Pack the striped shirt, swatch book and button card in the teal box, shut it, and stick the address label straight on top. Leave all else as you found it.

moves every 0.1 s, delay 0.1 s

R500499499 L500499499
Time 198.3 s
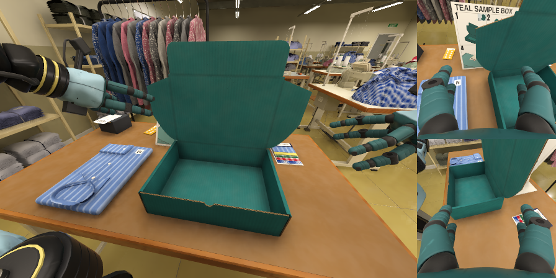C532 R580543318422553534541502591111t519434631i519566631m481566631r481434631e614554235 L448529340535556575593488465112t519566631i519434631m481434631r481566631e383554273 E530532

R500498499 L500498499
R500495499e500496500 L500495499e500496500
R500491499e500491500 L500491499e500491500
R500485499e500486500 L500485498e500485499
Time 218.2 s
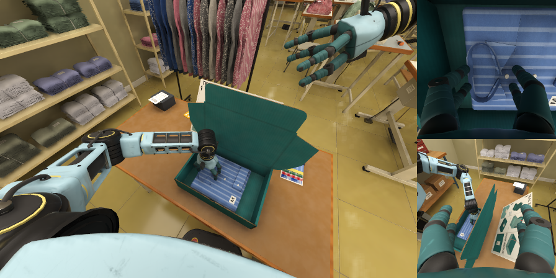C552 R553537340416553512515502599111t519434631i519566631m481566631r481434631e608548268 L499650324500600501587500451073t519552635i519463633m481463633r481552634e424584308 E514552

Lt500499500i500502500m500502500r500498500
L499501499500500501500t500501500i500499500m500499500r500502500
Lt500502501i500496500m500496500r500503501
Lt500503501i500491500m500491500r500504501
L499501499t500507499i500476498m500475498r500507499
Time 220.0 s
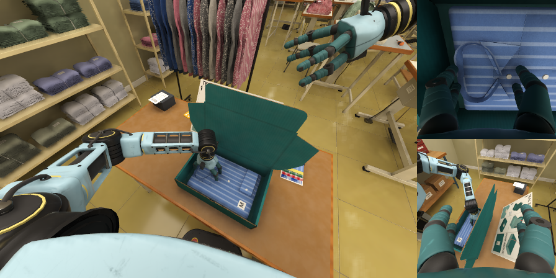C552 R553537340416553512515502599111t519434631i519566631m481566631r481434631e608548268 L498651324500600501587501451098t519558633i519444634m481444634r481558634e424584308 E514552

R518499504510505495500 Lt500503499i500497499m500498499r500501500
R530499506515508492500e510505489 Lt500500499i500499500m500501500r500497501
R543497508521511488500e514506483 Lt500496501i500508502m500508502r500491502
R558495508527515484500e519509476 L499500499
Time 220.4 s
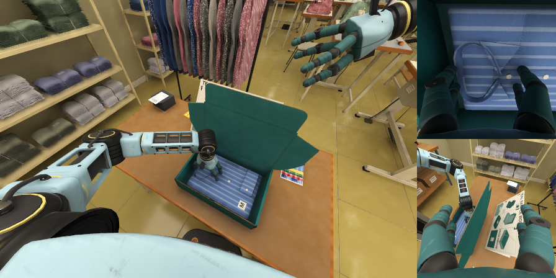C552 R559537341419555521520492598111t519434631i519566631m481566631r481434631e610548266 L498651324500600501587500451103t519560633i519441633m481442633r481559633e424584308 E514552

R574491506532518478500e523508468 Lt500497501i500507501m500507501r500493501
R591488500534521470500e525508459 Lt500498500i500505501m500506501r500494501e501500500
R606486489533522461500e526506451 Lr500493501
R617487474529523453500e525505442 Lt500499500i500503500m500503500r500495501e501497501
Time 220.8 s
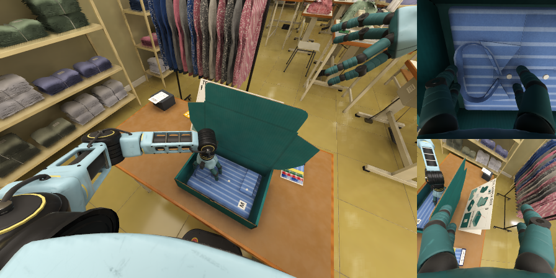C552 R583534345440559555531454583111t519434631i519566631m481566631r481434631e618551255 L498650324500600501587500451101t519559633i519443634m481443633r481559633e424584308 E514552

R623487457522524445500e522503435 Lt500501500i500500499m500501500r500498501e500497501
R624481439515524437500e517498429 Li500499499m500499499r500499500e501497501
R620471425508523427500e511491424 Lt500502499i500497499m500498499r500501499
R605464426499517417500e505487429 Lt500502499m500498499r500502499
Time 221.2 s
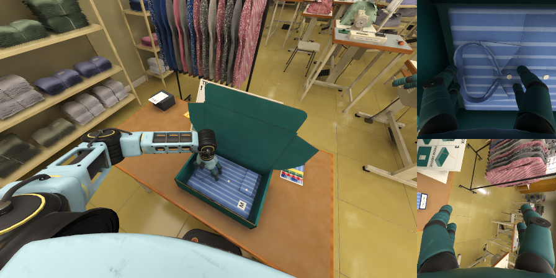C552 R625530334495557582510419557111t519434631i519566631m481566631r481434631e625552234 L498651324500600501587500451102t519560633i519442633m481442633r481559633e424583309 E514552

R580467446489506412500e500487445 Li500497499m500498499
R554475473478495412500 Lm500498500
R534483495470488414500 Lt500503499i500496499m500496499r500504499
R520487508463486413500e497490483
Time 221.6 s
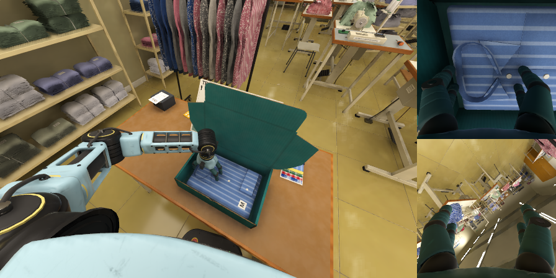C552 R657519315552536578443446563111t519434631i519566631m481566631r481434631e626548214 L498650324500600501587501451107t519562632i519439632m481439632r481560632e424583310 E514552

R507487515459485411500e498495492
R494487522459485411500e500500499 Lr500502499
R484491530465485419500e502509508
R477497538475484433500e496471498 Le500502500
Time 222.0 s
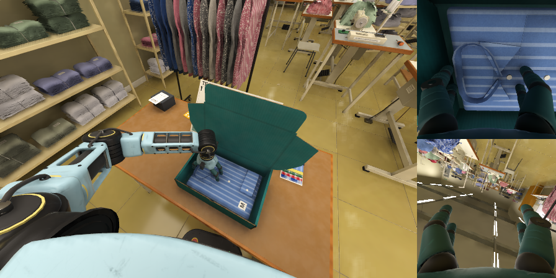C552 R662515319562510578429549551111t519434631i519566631m481566631r481434631e625547209 L498651324500600501587501451112t519564631i519436631m481436631r481564631e424583309 E514552

R472501543486480447500
R468491544498473460500
R463477543507464470500e497468509
R468474530510459482500
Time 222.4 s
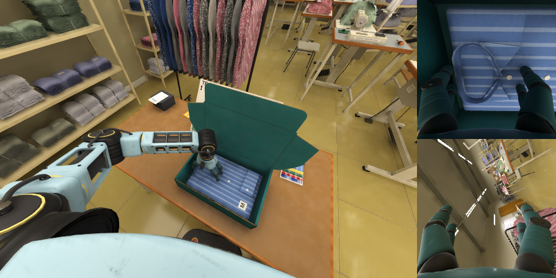C552 R659512327551491586467590529111t519434631i519566631m481566631r481434631e624541208 L498651324500600501587501451112t519564631i519436631m481436631r481564631e424583309 E514552

R480486512505462488500
R487506502497469483500
R484526502491473472500
R478539503490475463500
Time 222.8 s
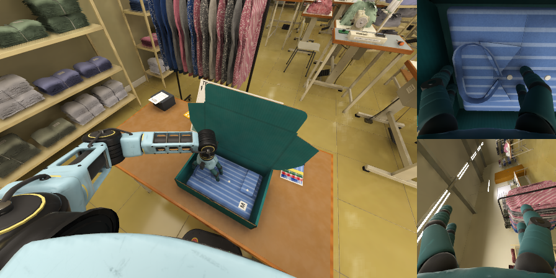C552 R649507336507479598476595522111t519434631i519566631m481566631r481434631e624535211 L498651324500600501587501451112t519564631i519436631m481436631r481564631e424584309 E514552

R474544504491476460500e499489519
R473543501495476462500e498487520
R474538498498477467500e497486520
R476531495501479472500e497488519
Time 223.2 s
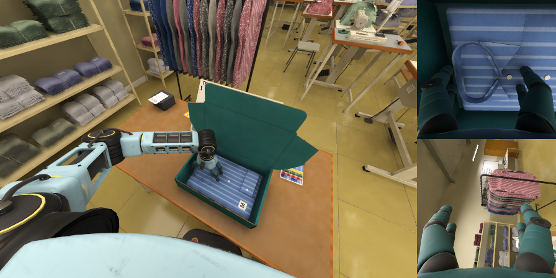C552 R641521338473494596515598510111t519434631i519566631m481566631r481434631e623532216 L498651324500600501587501451112t519564631i519436631m481436631r481564631e424583309 E514552

R480525493502481477500
R483519493503484482500
R486515494502487487500
R490509495502491492500
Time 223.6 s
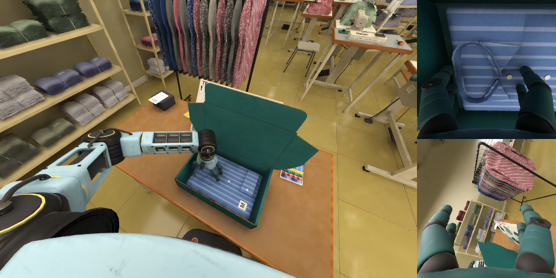C552 R633531337451504587540590518111t519434631i519566631m481566631r481434631e623529221 L498651324500600501587501451112t519564631i519436631m481436631r481564631e424583309 E514552

R494505496501495495500
hold
hold
hold
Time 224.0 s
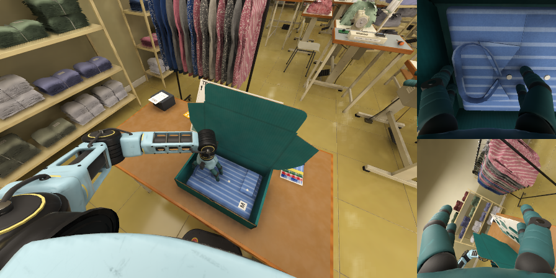C552 R631534336445507583545586523111t519434631i519566631m481566631r481434631e623529223 L498651324500600501587501451112t519564631i519436631m481436631r481564631e424583309 E514552

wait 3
R497498498
R496498498
hold
hold
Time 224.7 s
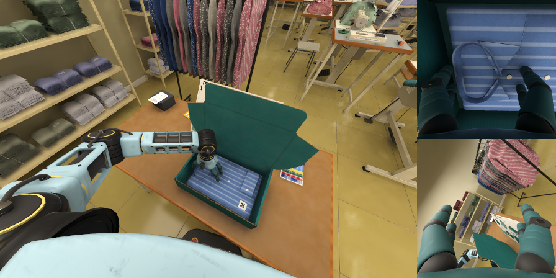C552 R630533336445507583545586523111t519434631i519566631m481566631r481434631e623529223 L498651324500600501587501451112t519564631i519436631m481436631r481564631e424583309 E514552

hold
R495508496500501499500e501501497 L498491499
R492519493500502497500 L498481499
R487537489500504495500 L497465499
R485550487501504493500 L496453500500501500500
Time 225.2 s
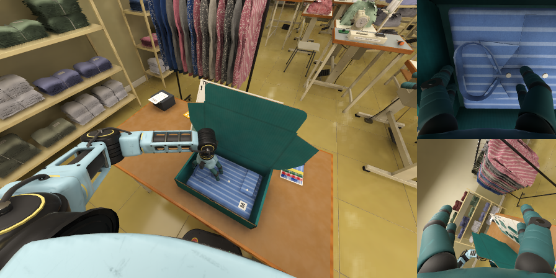C552 R629536335446507584546586522111t519434631i519566631m481566631r481434631e623530221 L498648324500600501587501451112t519564631i519436631m481436631r481564631e423583309 E514552

R486560488500504492500 L489445502501505499500
R489564490500503491500e504533483 L480443506502510497500
R496565494498503491500 L467447511503513496500
R501565497496503491500 L458451515504514496500
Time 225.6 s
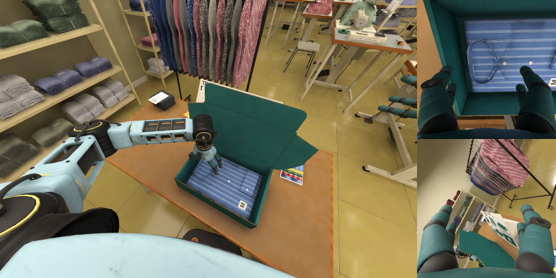C552 R626555332451511586555581520111t519434631i519566631m481566631r481434631e625541213 L495631325502600502585500447112t519564631i519436631m481436631r481564631e418576311 E514552

R507565500493503490500 L454454517504514496500
R509566502491503489500 L454454519504514497500
R505565504488502488500 L455453520503514497500
R498564506485502487500 L455452521503513497500
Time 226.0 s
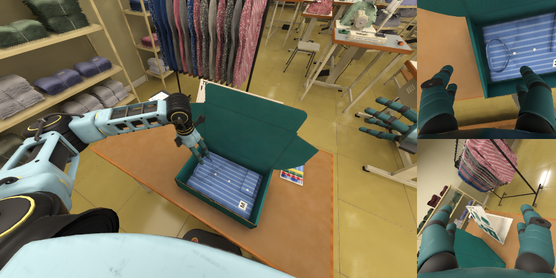C552 R628578332456522587564576514111t519434631i519566631m481566631r481434631e626546214 L482615330508599507575499434112t519564631i519436631m481436631r481564631e404567305 E514552

R490559506483503486500 L456452521503513497500
R483553504482503486500 L456452520503513497500
R479545502481503486500e494474529 L456452519503513497500
R477539500480503486500 L457454518503513497500
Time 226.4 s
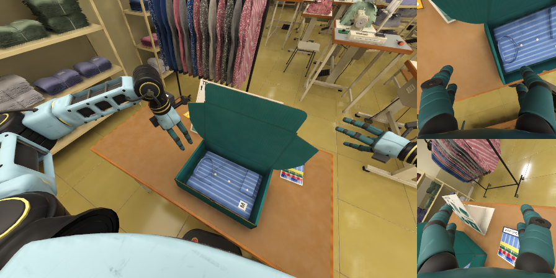C552 R627599334463543582575566499111t519434631i519566631m481566631r481434631e626541223 L467599338513599509564499423112t519564631i519436631m481436631r481564631e393559298 E514552

R477533500480504486500 L464462515503511497500
R477530499480504486500 L471472511503509498500
R478527499480503487500 L483484506
R479525498480503487500
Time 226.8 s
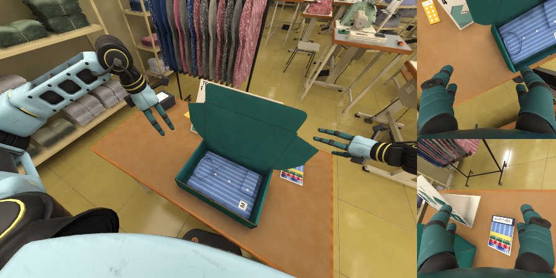C552 R619612334474566571584552483111t519434631i519566631m481566631r481434631e622530235 L455586344518598510553499415112t519564631i519436631m481436631r481564631e388554292 E514552

R480523498479503487500 L497498500500501500500
R480521498480503487500e456473555 L499499499
R482517498482502489500e467486540
R485513498485502491500e483499524
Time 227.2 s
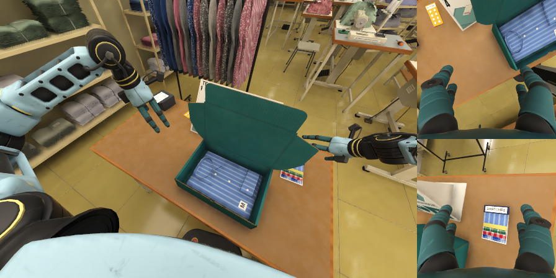C552 R613621333487583554589533470111t519434631i519566631m481566631r481434631e610519252 L453584344518598510551500414112t519564631i519436631m481436631r481564631e387553291 E514552

R489511499487502492500e496508513
R492511500487503491500e500513512
R493513501485504489500e499518515
R495513501485504489500e498519516
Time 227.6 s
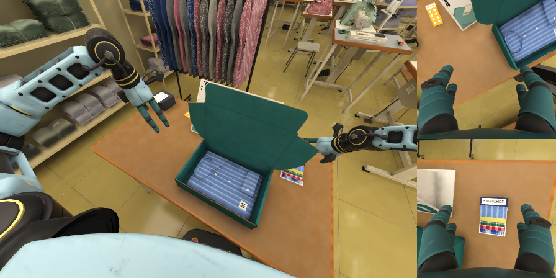C552 R608626333497592539591518464111t519434631i519566631m481566631r481434631e607520259 L453584344519598510551500414112t519564631i519436631m481436631r481564631e388553291 E514552

R496511501487504490500e498519515
R498507501e499514511
R499503499496501497500e499508506
hold
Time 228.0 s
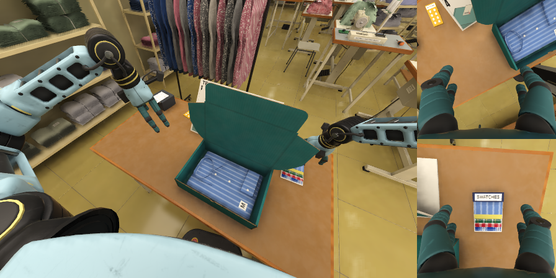C552 R607630333509597523591502458111t519434631i519566631m481566631r481434631e606525263 L453584344519598510551499414112t519564631i519436631m481436631r481564631e388553290 E514552

hold
hold
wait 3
R501500499
R502500499
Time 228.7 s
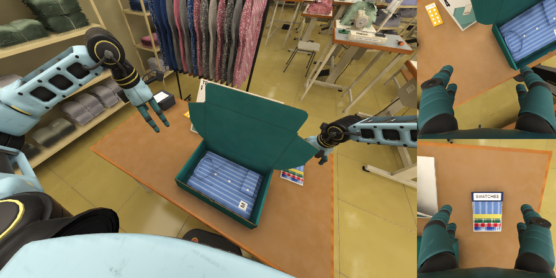C552 R607630333510597522591500458111t519434631i519566631m481566631r481434631e606525264 L453583344519598510551499414112t519564631i519436631m481436631r481564631e388553291 E514552

hold
hold
hold
R504498495e506503495
R510495489e514504486
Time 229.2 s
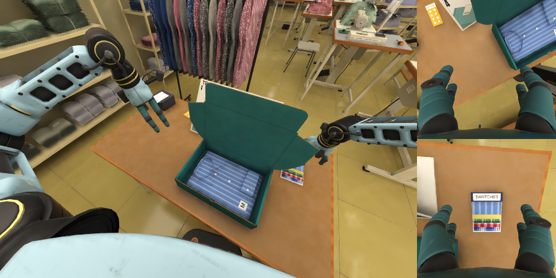C552 R607630333510597522591501458111t519434631i519566631m481566631r481434631e606526264 L453583344519598510551499414112t519564631i519436631m481436631r481564631e388553291 E514552

R521491480e524506472
R531487472e528505462
R539484465e528503454
R543482461e524500451
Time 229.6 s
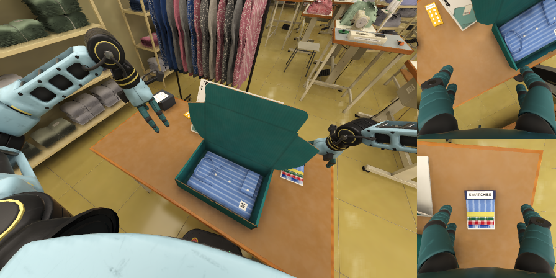C552 R613628328510597522591501458111t519434631i519566631m481566631r481434631e613527255 L453584344519598510551499414112t519564631i519436631m481436631r481564631e388553290 E514552

R544481459e521502449
R544481459e518506448
R542482460e515510449
R538484463e511511454
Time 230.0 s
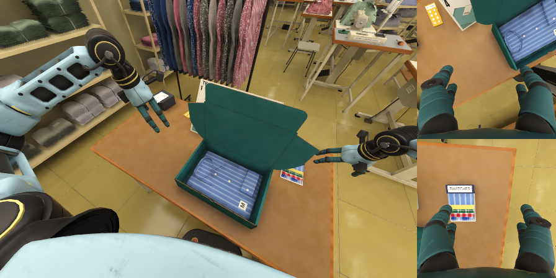C552 R628622315509597523591501458111t519434631i519566631m481566631r481434631e621527237 L453584344519598510551499414112t519564631i519436631m481436631r481564631e387553291 E514552

R530488471e507510466
R521492479e504508478
R511495488e502504490
R505497495e500500497
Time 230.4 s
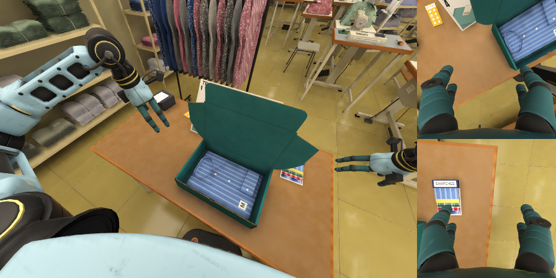C552 R639618305509597523591501458111t519434631i519566631m481566631r481434631e624531224 L453583344519598510551499414112t519564631i519436631m481436631r481564631e387553291 E514552

Re500499501
hold
hold
hold
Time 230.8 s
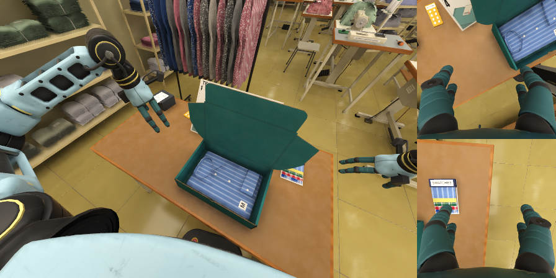C552 R640617304509597522591501458111t519434631i519566631m481566631r481434631e624532222 L453584344519598510551499414112t519564631i519436631m481436631r481564631e388553291 E514552

R500499498
R504500495500502499500
R511501489501505500500e503512489
R518505483501507500500e505524480
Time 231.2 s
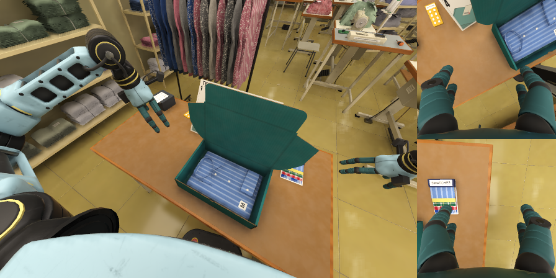C552 R641617303510597522590500457111t519434631i519566631m481566631r481434631e624532222 L453584344519598510551499414112t519564631i519436631m481436631r481564631e388554291 E514552

R520511478502509502500e506537474
R516520479502510503500e505548475
R504529487502509505500e503557482
R488536502501506506500e499567493 Le501498501
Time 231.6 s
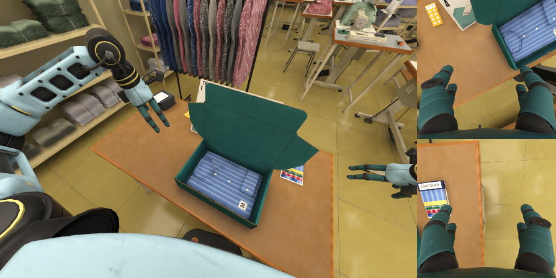C552 R647622297510597523585504448111t519434631i519566631m481566631r481434631e626542214 L453584344519598510551499414112t519564631i519436631m481436631r481564631e387554291 E514552

R471538520501501506500e496572509
R454532539502496505500e491573523
R443522553502492503500e488563538
R438510559503490500500e485550547
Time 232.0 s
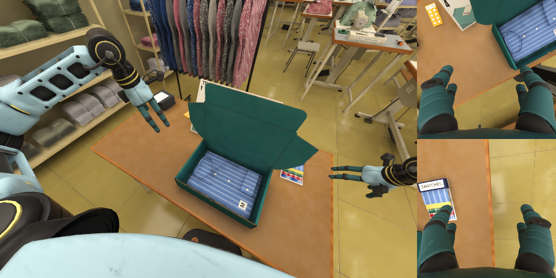C552 R637634304503597524584511447111t519434631i519566631m481566631r481434631e625565214 L453583344518598510551500414112t519564631i519436631m481436631r481564631e387553291 E514552

R441499558503489498500e485536549
R450492550504490497500e486523543
R463490536503493497500
R478492520502496498500
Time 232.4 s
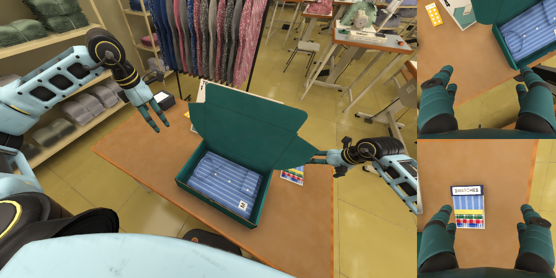C552 R619634323501596527590511458111t519434631i519566631m481566631r481434631e620580229 L453584344518598510551500414112t519564631i519436631m481436631r481564631e388553291 E514552

R490496508
R497499501501499500500
hold
hold
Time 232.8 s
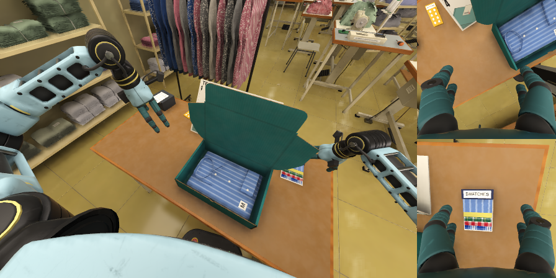C552 R615633327502596528591510460111t519434631i519566631m481566631r481434631e618581234 L453584344519598510551500414112t519564631i519436631m481436631r481564631e387553291 E514552

R500499499
R500500500
R497507503499500499500
R493515507498501498500
R488526513497501497500
